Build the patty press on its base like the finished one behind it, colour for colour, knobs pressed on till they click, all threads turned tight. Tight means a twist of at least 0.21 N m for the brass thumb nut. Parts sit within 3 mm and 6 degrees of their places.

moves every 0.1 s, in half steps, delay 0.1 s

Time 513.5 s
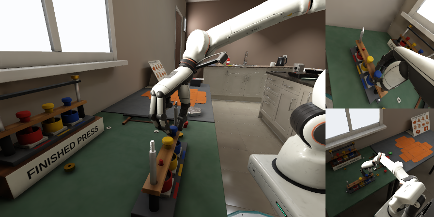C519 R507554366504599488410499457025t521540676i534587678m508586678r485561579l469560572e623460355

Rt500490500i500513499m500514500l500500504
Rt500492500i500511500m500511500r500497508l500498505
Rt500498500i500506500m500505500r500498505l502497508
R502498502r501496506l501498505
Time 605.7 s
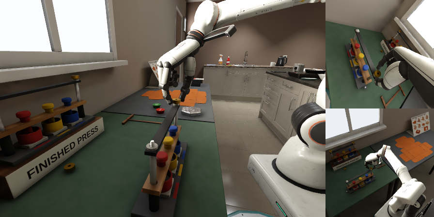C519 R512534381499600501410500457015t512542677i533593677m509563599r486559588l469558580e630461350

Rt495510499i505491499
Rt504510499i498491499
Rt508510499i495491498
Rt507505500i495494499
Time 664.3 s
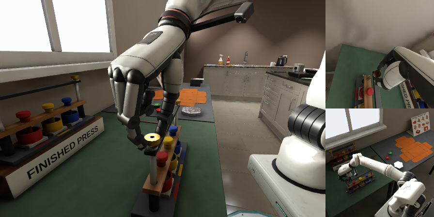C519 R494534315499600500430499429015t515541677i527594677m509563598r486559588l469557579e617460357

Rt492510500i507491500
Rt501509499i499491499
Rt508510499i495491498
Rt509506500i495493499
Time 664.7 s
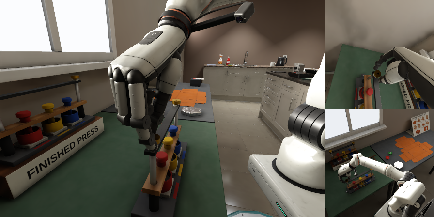C519 R494534315499600500430499429000t501552677i540583678m509563598r486559588l469557579e617460357

Rt508504500
Rt508504500i495495498
Rt509503499i494495497
Rt511503499i493496497
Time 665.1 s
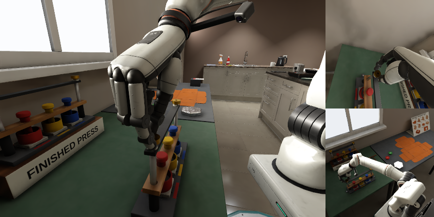C519 R494533315499600500430499429000t504553677i537584678m509563598r486559588l469557579e617460357

Rt513504498i493495497
Rt513505498i492494497
Rt513506498i493493498
Rt511507498i494492498
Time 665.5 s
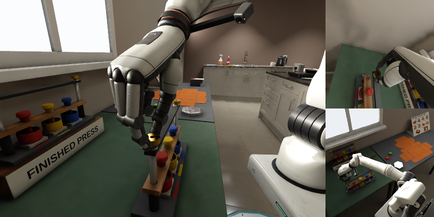C519 R494534315499600500430499429007t512548677i529589678m509563598r486559588l469557579e617460357

Rt506499500i496500500
Rt503497500i498502500
Rt502496500i500504500
Rt499497499i502503499
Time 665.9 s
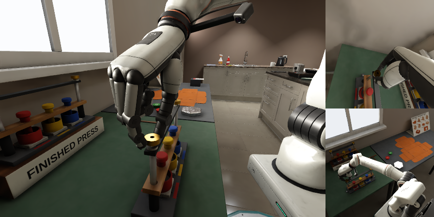C519 R494534315499600500430499429012t519544677i522591678m509563598r486559588l469557579e617460357

Rt492500499i509501499
Rt485504500i515496500
Rt483509500i516492500
Rt488510500i510491500
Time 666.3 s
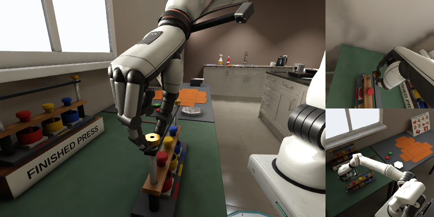C519 R494534315499600500430499429014t512543676i531593678m509563598r486559588l469557579e617460357

Rt497510499i502491499
Rt505509500i496491499
Rt508509499i494491498
R500500502t508504500i495493498
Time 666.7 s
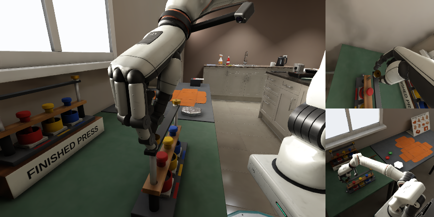C519 R494534315499600500430499429000t503554676i540583678m509563598r486559588l469557579e617460357

Rt508503500i496494498
Rt509503500i495495498
Rt510503499i494495498
Rt511503498i493495497
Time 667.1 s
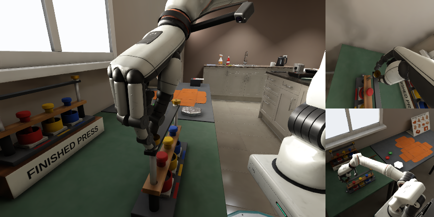C519 R494534315499600500430499429000t506552677i536585678m509563598r486559588l469557579e617460357

Rt512504498i492495497
Rt512506498i492494497
Rt511507498i493493498
Rt509508498
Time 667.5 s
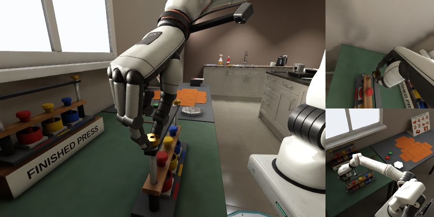C519 R494534315499600500430499429008t514547677i527589678m509563598r486559588l469557579e617460357

Rt504499500i498502500
Rt502496500i499505500
Rt500496499i500505499
Rt495498499i506503500
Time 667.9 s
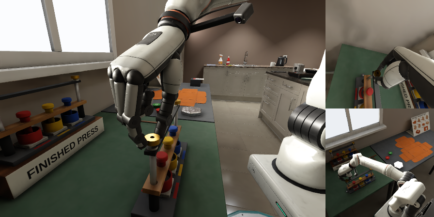C519 R494534315499600500430499429012t520543677i522591678m509563598r486559588l469557579e617460357

Rt487503500i512498500
Rt483508500i516493500
Rt485509500i513491500
Rt494509500i506491500
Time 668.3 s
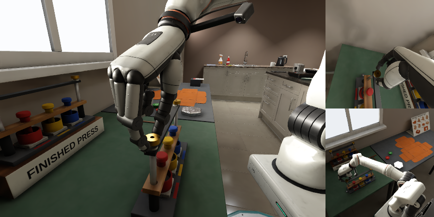C519 R494534315499600500430499429011t508544677i534591678m509563598r486559588l469557579e617460357

Rt503509500i499491499
Rt508510499i495490498
Rt508506499i495493498
Rt507504499i495495498
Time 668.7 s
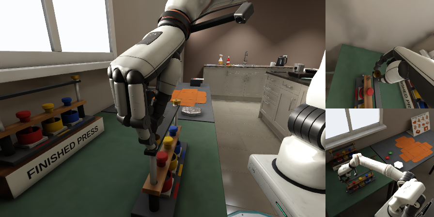C519 R494534315499600500430499429000t504554677i539582678m509563598r486559588l469557579e617460357

Rt508503500i495495498
Rt509503500i494496498
Rt511503499i493496498
Rt512504498i492496497
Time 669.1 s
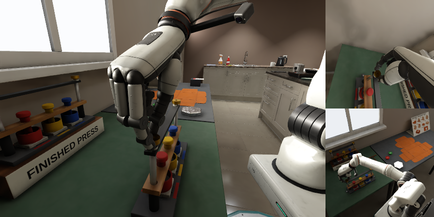C519 R494534315499600500430499429001t506551677i535585678m509563598r486559588l469557579e617460357

Rt513505497i493495497
Rt512507497i493494497
Rt510508498
Rt505500500i496501500
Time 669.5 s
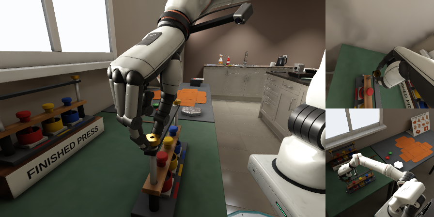C519 R494534315499600500430499429009t515546677i525589678m509563598r486559588l469557579e617460357

Rt503497500i499504500
Rt502496500i499505500
Rt498497500i503503500
Rt491501500i510500500
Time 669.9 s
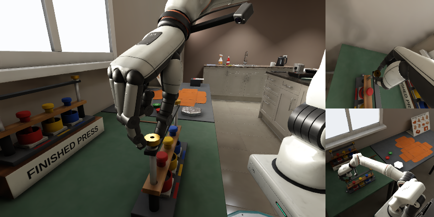C519 R494534315499600500430499429013t519543677i522592677m509563598r486559588l469557579e617460357

Rt484506500i516495500
R502500502t484510500i516492500
Rt490510500i509491500
Rt500509499i501491499
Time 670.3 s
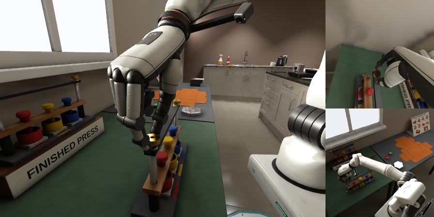C519 R494534315499600500430499429009t504546677i538589678m509563598r486559588l469557579e617460357

Rt506510499i495490498
Rt508509499i494491498
Rt508504500i495493498
Ri495494498
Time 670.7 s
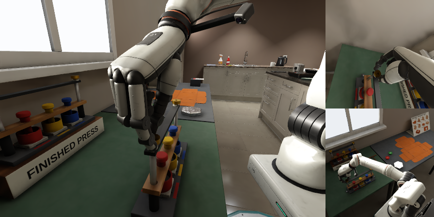C519 R494534315499600500430499429000t503554677i539583678m509563598r486559588l469557579e617460357

Rt510503499i495495497
Rt511503499i493495498
Rt512503498i492495497
Rt512504498i492494497
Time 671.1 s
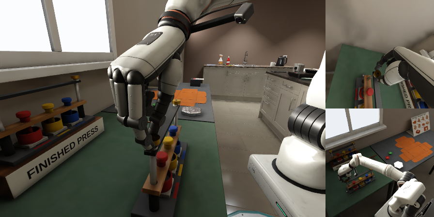C519 R494534315499600500430499429003t507551677i534587678m509563598r486559588l469557579e617460357

Rt512506498i493493497
Rt510507498i494492498
Rt508508498
Rt503498500i498502500
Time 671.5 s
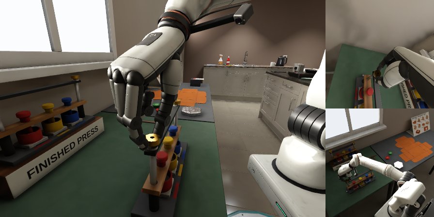C519 R494534315499600500430499429009t517546677i524590678m509563598r486559588l469557579e617460357

Rt502496500i500505500
Rt499496500i501505500
Rt493499500i507502500
Rt485503500i513497500
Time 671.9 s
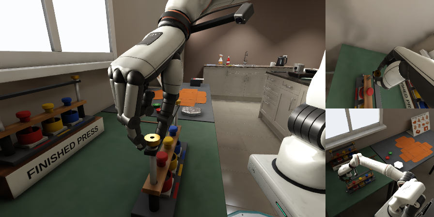C519 R494534315499600500430499429014t520543677i522593678m509563598r486559588l469557579e617460357

Rt483508500i517492500
Rt488510499i512491499
Rt496510499i504491499
Rt504510499i497491498
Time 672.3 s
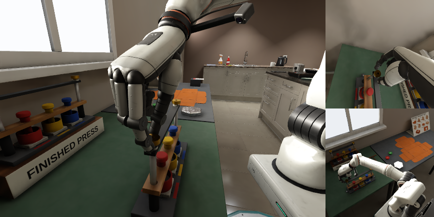C519 R494534315499600500430499429006t502548677i540587678m509563598r486559588l469557579e617460357

Rt507509499i494491498
Rt508505500
Rt508503500i496495499
Ri496495498
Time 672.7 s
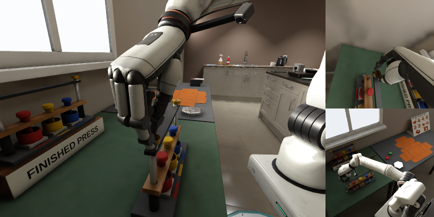C519 R494534315499600500430499429000t504555676i538583678m509563598r486559588l469557579e617460357

Rt510503499i494496498
Rt511503498i493496497
Rt513503498i492496497
Rt512505498i492494498
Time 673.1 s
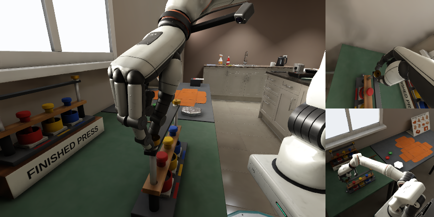C519 R494534315499600500430499429003t508550677i533587678m509563598r486559588l469557579e617460357

Rt512507498i493493498
Rt510508498
Rt505500500i497501500
Rt503497500i499504500
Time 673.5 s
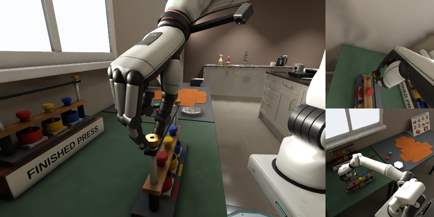C519 R494534316499600500430499429009t517545677i524589678m509563598r486559588l469557579e617460357

Rt502496500i500505500
Rt497498500i504503500
Rt488502500i511499500
Rt483507500i516494500
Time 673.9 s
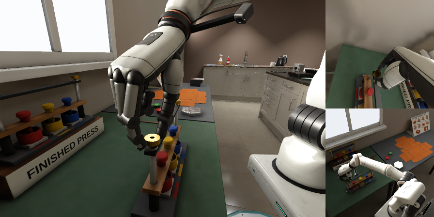C519 R494534315499600500430499429015t520542677i522593678m509563598r486559588l469557579e617460357

Rt484509499i515491499
Rt492509499i507491499
Rt501509499i499491499
Rt507510500i495491499
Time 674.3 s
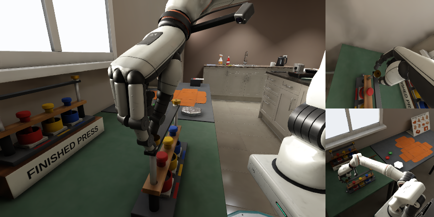C519 R494534315499600500430499429003t501550677i541585677m509563598r486559588l469557579e617460357

Rt509506500i495493499
hold
Rt508504499i495495497
Rt509503499i494495497
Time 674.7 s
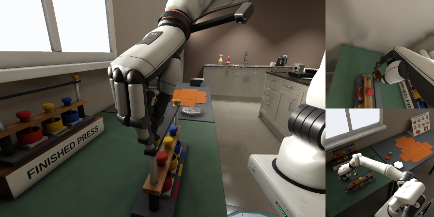C519 R494534315499600500430499429000t504553677i538583678m509563598r486559588l469557579e617460357

Rt511503499i493496497
Rt512503499i492495498
Rt513505498i492494497
Rt512506498i493493498
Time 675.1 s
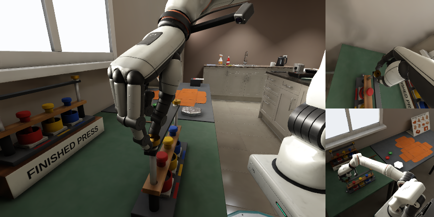C519 R494534315499600500430499429004t508550677i532587678m509563598r486559588l469557579e617460357

Rt511508498i495492498
Rt505499500i496500500
Rt503497500i498502500
Rt502495499i500504499
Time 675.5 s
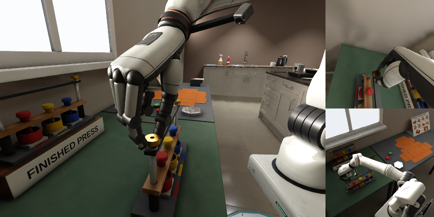C519 R494534316499600500430499429010t519545677i522590678m509563598r486559588l469557579e617460357

Rt499497499i502503499
Rt491500500i508501500
R500500502t484505500i514496500
Rt483509500i516492500
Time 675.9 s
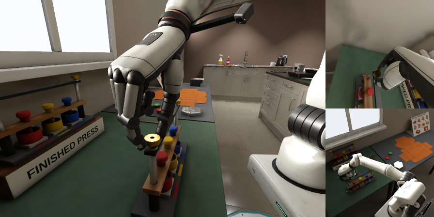C519 R494534315499600500430499429016t517541676i525594677m509563598r486559588l469557579e617460357

Rt489510500i511491500
Rt498509500i503491500
Rt505510499i496491498
Rt508509499i494491498
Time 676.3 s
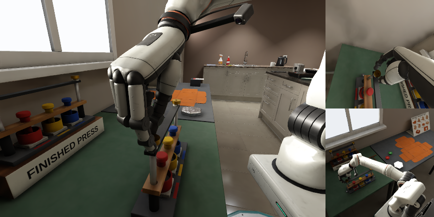C519 R494534315499600500430499429001t501551677i541584678m509563598r486559588l469557579e617460357

Rt507504500i495494498
Rt508503500
Rt509503500i495495498
Rt510503499i494495498
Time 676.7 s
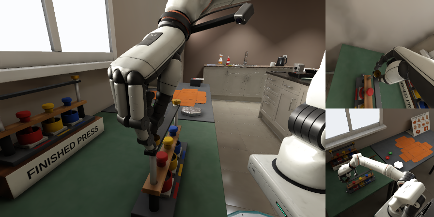C519 R494534315499600500430499429000t505554677i537584678m509563598r486559588l469557579e617460357

Rt511503498i492495497
Rt512504498i492495497
Rt512505498i492494497
Rt511507498i494493498
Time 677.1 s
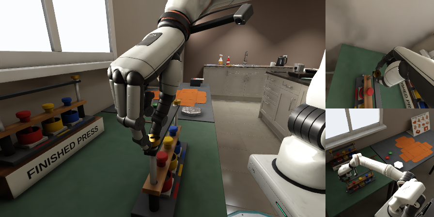C519 R494534315499600500430499429006t511548677i529588678m509563598r486559588l469557579e617460357

Rt509508498
Rt504499500i497502500
Rt503496499i499505499
Rt501496499
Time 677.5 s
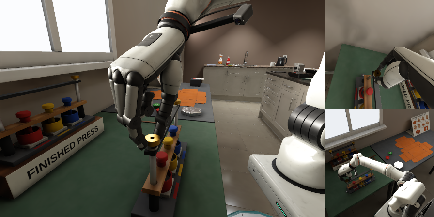C519 R494534316499600500430499429010t518545677i523589678m509563598r486559588l469557579e617460357

Rt495498499i506503500
Rt487503500i513498500
Rt483508500i517493500
Rt485510500i513491500
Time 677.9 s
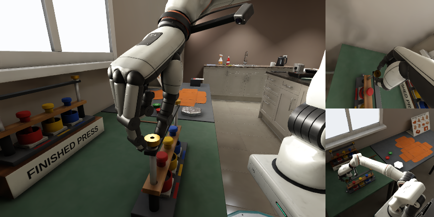C519 R494534315499600500430499429015t514542676i528594678m509563598r486559588l469557579e617460357

Rt494509500i505491500
Rt503509500i498491499
Rt508510499i495490498
Rt508506500i495493498
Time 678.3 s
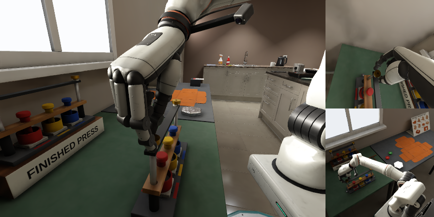C519 R494534315499600500430499429000t502553677i540583678m509563598r486559588l469557579e617460357

Rt508504500
Rt508503500i495495498
Rt510503499i494496498
Rt511503499i492496498
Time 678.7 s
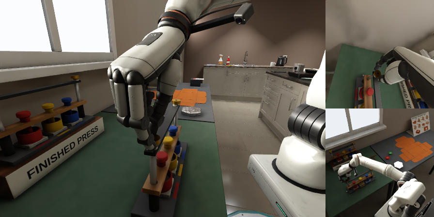C519 R494534315499600500430499429000t505553677i537584678m509563598r486559588l469557579e617460357

Rt512504498i492495497
Rt513505498i493494497
Rt512506497i494493497
Rt511508498i495492498
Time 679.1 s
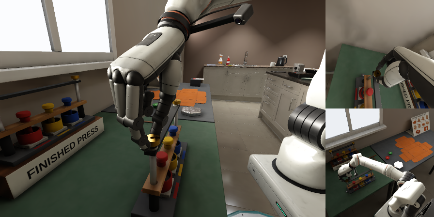C519 R494534315499600500430499429007t513547677i528589678m509563598r486559588l469557579e617460357

Rt505499500i496501500
Rt503497500i498503500
R504498500t502496500i500505500
Rt498497500i503503500
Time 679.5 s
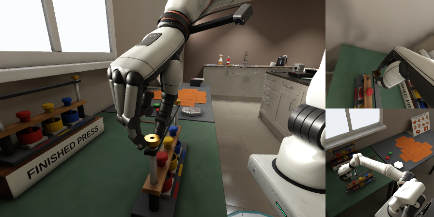C519 R494534316499600500430499429011t519544677i522591678m509563598r486559588l469557579e617460357

Rt490500500i510500500
Rt483505500i515495500
Rt483509500i515491500
Rt491510499i509491499
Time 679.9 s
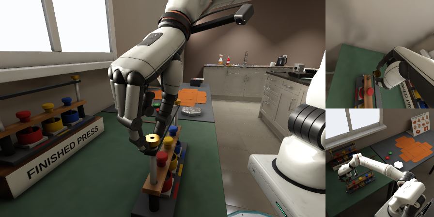C519 R494534315499600500430499429015t513542677i529593678m509563598r486559588l469557579e617460357

Rt500510499i501491499
Rt507510499i496491498
Rt508509500i495491498
Rt507504500i495493498
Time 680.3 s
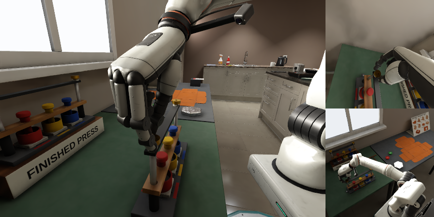C519 R494534315499600500430499429000t502553676i540584678m509563598r486559588l469557579e617460357

Rt508503500i495494498
Rt509503499i494495497
Rt510503499i493495498
Rt511503498i492495497
